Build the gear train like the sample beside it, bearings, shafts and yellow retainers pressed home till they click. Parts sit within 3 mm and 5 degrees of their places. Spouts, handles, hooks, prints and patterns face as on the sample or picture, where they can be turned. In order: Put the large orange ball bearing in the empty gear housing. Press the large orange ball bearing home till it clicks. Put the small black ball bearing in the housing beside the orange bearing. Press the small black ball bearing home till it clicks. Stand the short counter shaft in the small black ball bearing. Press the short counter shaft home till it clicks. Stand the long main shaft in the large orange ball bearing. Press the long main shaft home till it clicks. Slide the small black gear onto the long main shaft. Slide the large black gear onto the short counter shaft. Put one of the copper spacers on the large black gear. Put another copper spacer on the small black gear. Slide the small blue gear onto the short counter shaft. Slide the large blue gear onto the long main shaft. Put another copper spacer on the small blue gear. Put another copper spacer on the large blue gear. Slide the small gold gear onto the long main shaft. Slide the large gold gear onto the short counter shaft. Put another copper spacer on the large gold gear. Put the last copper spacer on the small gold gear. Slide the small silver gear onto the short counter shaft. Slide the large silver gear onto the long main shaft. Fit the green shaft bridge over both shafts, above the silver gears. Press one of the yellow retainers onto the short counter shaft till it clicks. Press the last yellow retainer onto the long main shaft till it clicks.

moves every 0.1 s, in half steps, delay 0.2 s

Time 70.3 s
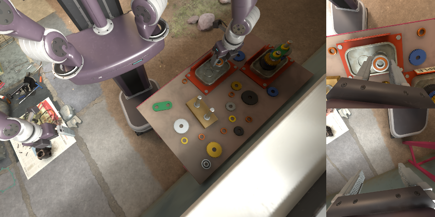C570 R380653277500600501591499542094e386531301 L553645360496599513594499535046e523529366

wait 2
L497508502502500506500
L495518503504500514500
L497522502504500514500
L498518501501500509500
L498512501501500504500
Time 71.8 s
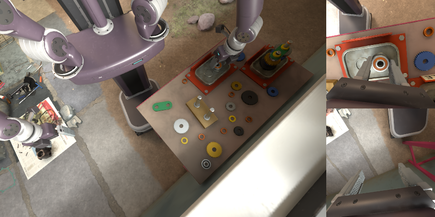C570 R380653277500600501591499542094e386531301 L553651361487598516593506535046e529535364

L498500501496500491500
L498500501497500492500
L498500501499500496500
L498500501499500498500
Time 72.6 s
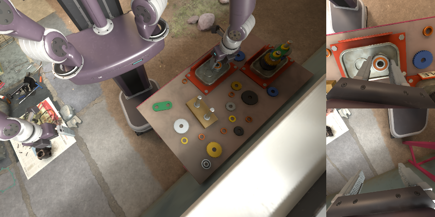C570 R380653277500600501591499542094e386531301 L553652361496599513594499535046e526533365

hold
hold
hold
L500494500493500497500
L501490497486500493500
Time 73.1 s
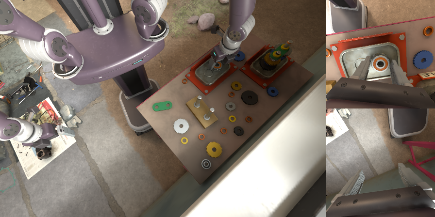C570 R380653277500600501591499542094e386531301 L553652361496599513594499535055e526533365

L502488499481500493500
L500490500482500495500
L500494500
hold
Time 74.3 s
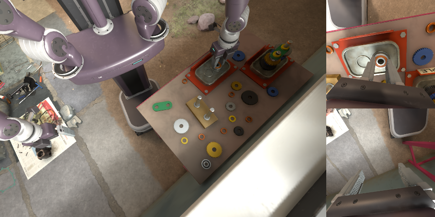C570 R380653277500600501591499542094e386531301 L553650360501600500594499535030e524530369

L499520503
L499526503
L499530503
L499532503
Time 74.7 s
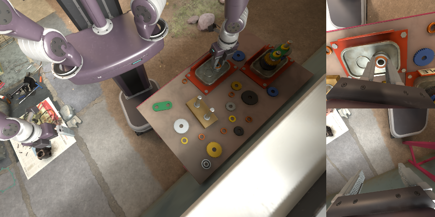C570 R379653277501600501591499542094e386531301 L553651360502600499594498535030e525531369

hold
L501526502
L499518503
L500506500
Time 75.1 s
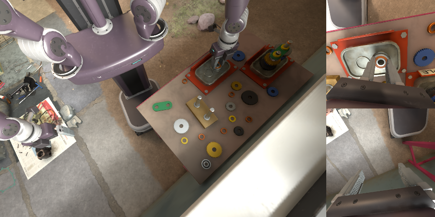C570 R379653277501600501591499542094e386531301 L553651360501600500594499535030e526531369

L500494500
L498488501
L498490501
hold
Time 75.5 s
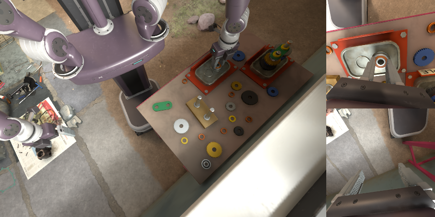C570 R380653277500600501591499542094e386531301 L553650360501600500594499535030e524530369

hold
hold
L500486500500500500523
L500472493
L501466466
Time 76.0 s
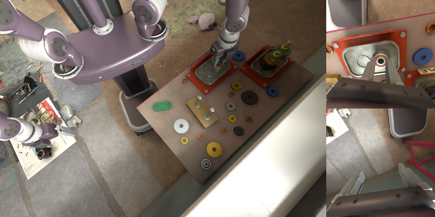C570 R380653277500600501591499542094e386531301 L553650360501600500594499535030e524530369

L503470436
L506484412498498501500
L508498399
L509506394498498501500
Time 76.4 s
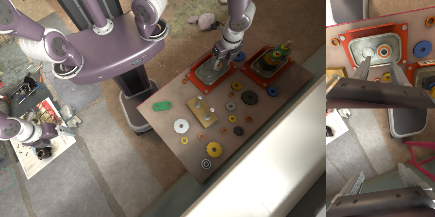C570 R380653277500600501591499542094e386531301 L553643352501600500594499535053e519527367

L508508392
L506506393498498501500
L505506391
L505506391497498499500
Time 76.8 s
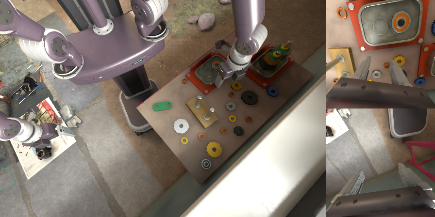C570 R380653276500600501591499542094e386531301 L555644329501600500593499537053e521531354

L499506393497498499500
L484504396497496499500
L469506398
L458506401493498497500
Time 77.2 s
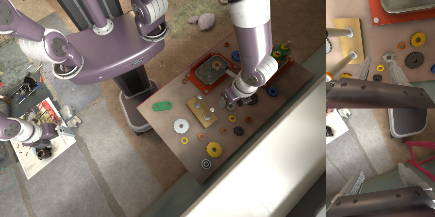C570 R380653276500600501591499542094e386531301 L556645305500600500592499538053e521539341

L454506401488498496500
L453504399480498492500
L454504398473498489500
L457504399471498488500
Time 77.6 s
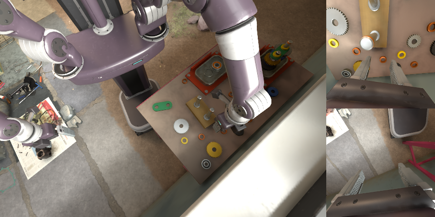C570 R380653276500600501591499542094e386531301 L547646283502600497592499540053e516546330

L458504401471498488500
L462502413473500489500
L469500427477500491500
L478500452484500494500
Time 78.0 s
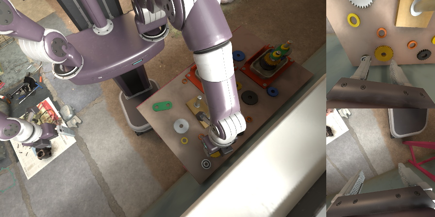C570 R380653276500600501591499542094e386531301 L537647260511597478591499542053e508549323

L487500470488502496500
L494500487
L499498498497500499500
hold
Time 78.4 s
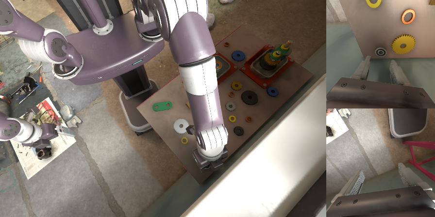C570 R380653276500600501591499542094e386531301 L532647248516593466591500542053e504552320

hold
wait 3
L502500503
hold
hold
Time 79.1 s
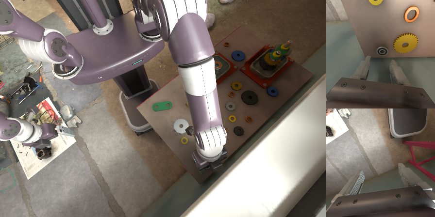C570 R380653276500600501591499542094e386531301 L532647248516592465591500542053e504552320

hold
L499510503
L499522503
L501530502
L501532502
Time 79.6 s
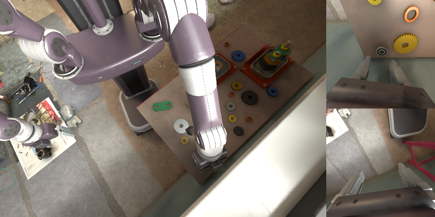C570 R380653276500600501591499542094e386531301 L532649248516592465591500542053e504553320

L499524503
L499512503
L499504503
hold
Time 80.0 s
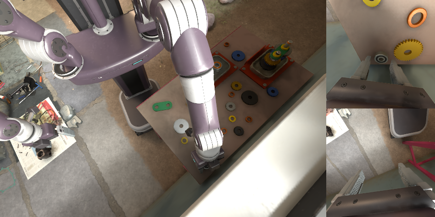C570 R380653276500600501591499542094e386531301 L532655248516592465591500542053e505557318

hold
L501498502502500499460
L501498502502500499460
L499498503500500500464
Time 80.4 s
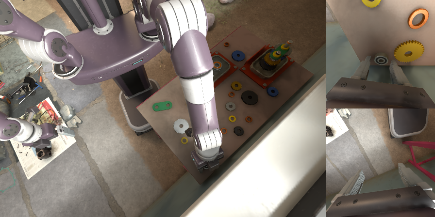C570 R380653276500600501591499542094e386531301 L532656248516592465591500542053e505557318

hold
L501492502
L499480503
L497458509
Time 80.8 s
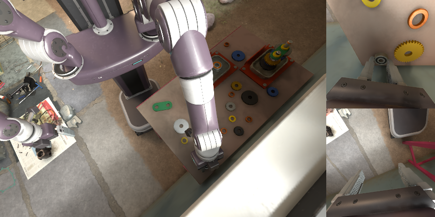C570 R380653276500600501591499542094e386531301 L532656248516592466591499542035e505557317

L491436523
L482426541500506500500
L471430562500518500500
L466442580501524502500
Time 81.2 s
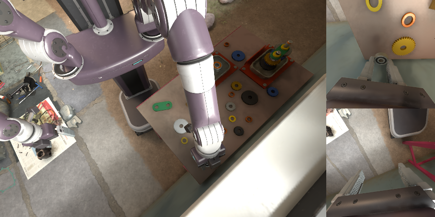C570 R380653276500600501591499542094e386531301 L531646251516592465591499541035e503550321

L463456589503526501500
L459468594503528501500
L459476597501528502500
L464480601501526502500e485458568
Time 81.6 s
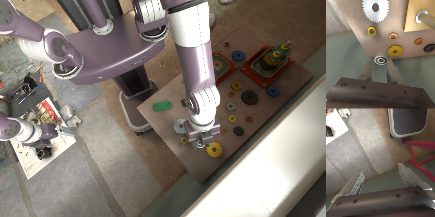C570 R380653276500600501591499542094e385531301 L523634269510592463597499524035e500534335

L471482605503526501500e487464571
L483484605503526501500e487470575
L493484605503528501500
L506482607503528501500
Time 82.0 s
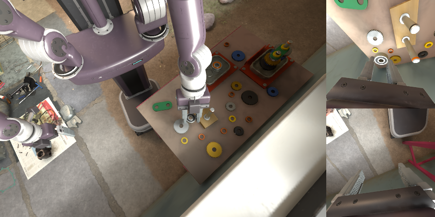C570 R380653276500600501591499542094e386531301 L515630290502592461600499504035e496524351

L516482604501526502500e494482567
L530484600501526502500e501482549
L541484595502526499500
L550486590502528499500
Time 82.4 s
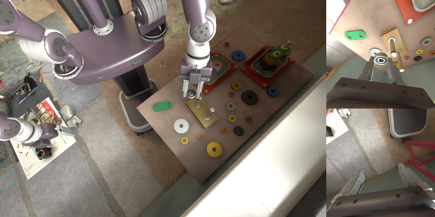C570 R380653277500600501591499542094e386531302 L518626313494592462599500483035e493520368

L556490588503528501500
L559500586503526501500
L560514583502526499500
L554534577502526499500
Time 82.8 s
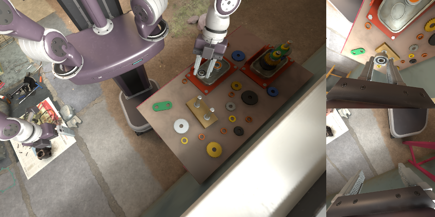C570 R380653277500600501591499542094e386531301 L529623332486592464593500463035e496519375

L546558566502526499500
L532570548502526499500
Re501500502 L517572529502522499500e577532493
L508560516501516497500
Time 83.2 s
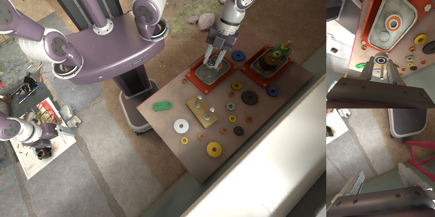C570 R380653277500600501591499542094e386531301 L540632347479592467584500446035e509524377

L503540508501510497500
L498520504
hold
hold
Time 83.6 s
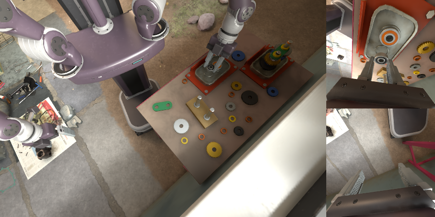C570 R380653277500600501591499542094e386531301 L542644350476593470578500437035e522530375

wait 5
L500498500
hold
hold
hold
L497510499503502508500
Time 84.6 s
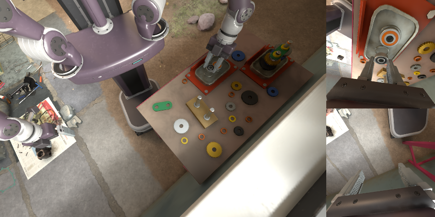C570 R380653277500600501591499542094e386531301 L542644350477593470578499437035e522531375

L494522499507502514500
L496524501506500513500
L498518501506500508500
L498512501
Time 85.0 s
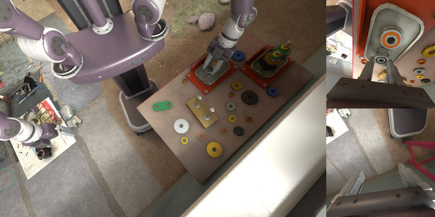C570 R380653277500600501591499542094e386531301 L541647350470592474577507436035e526533373

L498506501
L500502500
L503500501
L503500501
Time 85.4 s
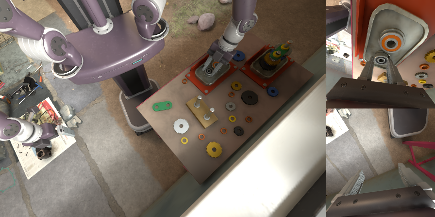C570 R380653277500600501591499542094e386531301 L541650350468591476577510436035e529536372

L502500499499500498500
L500500500497500495500
L501498502494500492500
L501498502493500490500
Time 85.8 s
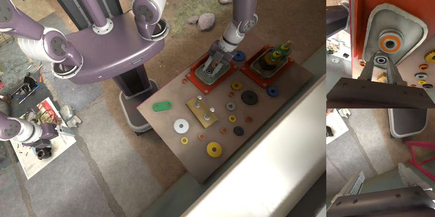C570 R380653277500600501591499542094e386531301 L542650350468592475577509436035e529537372

L499500503496500491500
L499500503497500492500
L498500501497500495500
hold
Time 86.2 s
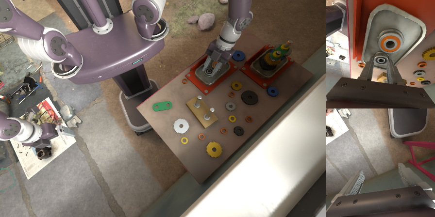C570 R380653277500600501591499542094e386531301 L542651350474592472577502436035e527536373

hold
hold
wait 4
L498500501500500500510
L498500501500500500509
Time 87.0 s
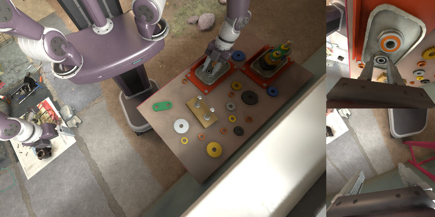C570 R380653277500600501591499542094e386531301 L542651350476592471577500436035e527535374

L498498501
hold
L499498503504500495500
L499498503511500491500
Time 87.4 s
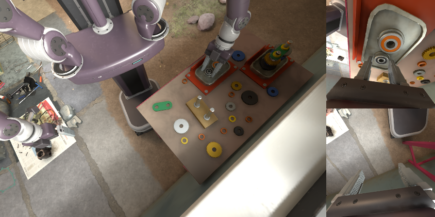C570 R380653277500600501591499542094e386531301 L541651350476592471577500436044e527535374

L502498503516500487500
L502496503521500484500
L502496506524500482500
L502496506523500480500
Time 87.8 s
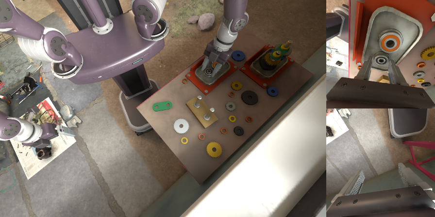C570 R380653277500600501591499542094e386531301 L542651350483596479577500436044e524533372

L502496503519500482500
L502494503517500486500
L502496503512500490500
L501498502506500494500
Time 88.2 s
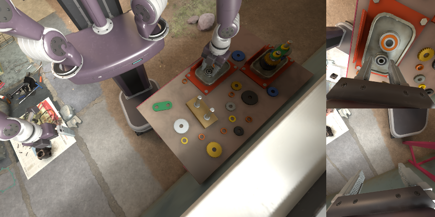C570 R380653277500600501591499542094e386531301 L542650351497600495577500436044e519530366

hold
hold
L499500503500498500475
hold
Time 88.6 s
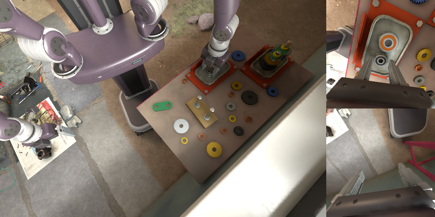C570 R380653276500600501591499542094e386531301 L543650351501600499577499436044e518529364

hold
hold
hold
L498506501
L498514501
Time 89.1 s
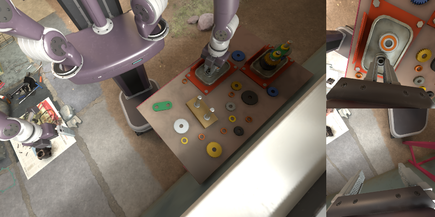C570 R380653277500600501591499542094e386531301 L543650351501600500577499437019e518529364

L500518500
L501524502
L501528502
L501534502
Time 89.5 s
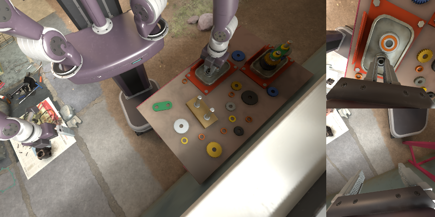C570 R380653277500600501591499542094e386531301 L542651351501600500577499437019e519530364

hold
L501530502
L501522502
L501512502
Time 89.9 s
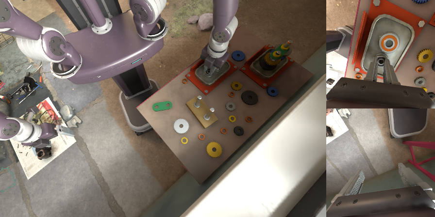C570 R379653277501600501591499542094e386531301 L542651351501600500577499437019e519530364

L501500502
L501490502
L501488502
hold
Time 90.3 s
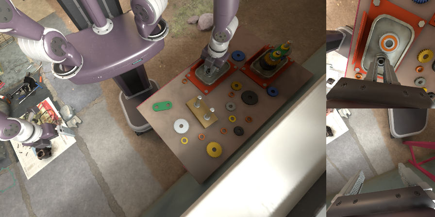C570 R380653276500600501591499542094e386531301 L543651351500600500577500437019e518530364

L498498501
hold
hold
hold
L497490495500500500523
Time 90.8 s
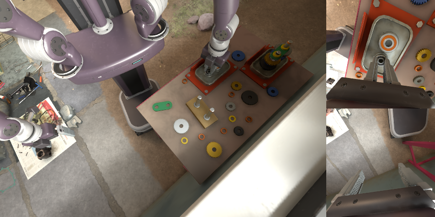C570 R380653276500600501591499542094e386531302 L543649351501600500577499437019e518529364

L493480486
L486470468
L480460451500498500500
L475456440498496501500
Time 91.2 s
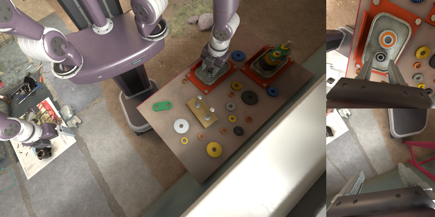C570 R380653277500600501591499542094e386531301 L542647349501600500577499437042e516527364

L472456432498496501500
L470458429498496501500
L470458426498496501500
L470458426498496501500
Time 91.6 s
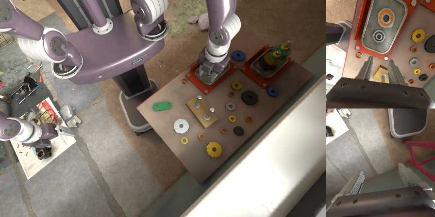C570 R380653276500600501591499542094e386531301 L536637335501600500579499439042e507523362

L470462429
L473470437499498503500
L478478445499496503500
L486490464
